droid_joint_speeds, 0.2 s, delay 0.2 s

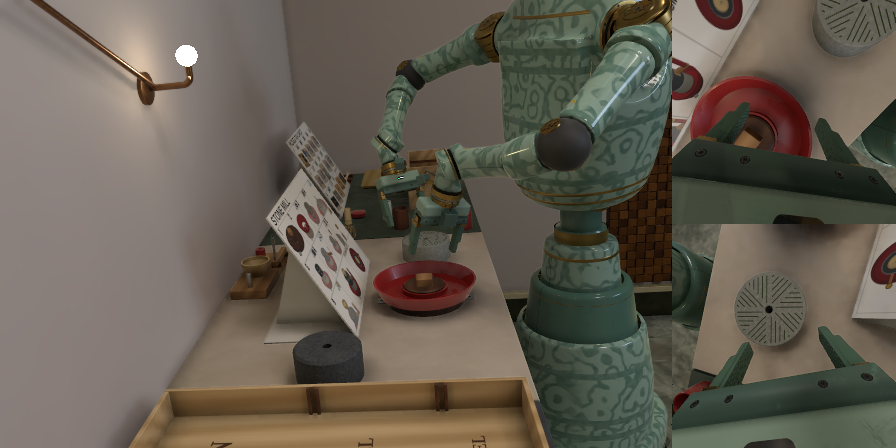R joints 58 67 -93 110 97 -51 -39, 346 -255 92, -1 42 -91, 100 -1 -1, 92. L joints 64 19 -96 97 70 -73 12, 402 -19 93, 15 -27 -95, -98 5 -17, 92. Torso joints 365. Base. Camera 1060 1215 603, -31 -90 -30, -93 36 -10

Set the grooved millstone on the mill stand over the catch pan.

[-0.01, 0.01, -0.01, -0.01, 0.00, 0.02, -0.03, 0.16, -0.29, -0.42, 0.01, -0.32, -0.15, 0.21, 0.12, 0.16, 0.000, 0.000, 0.000, 0.00]
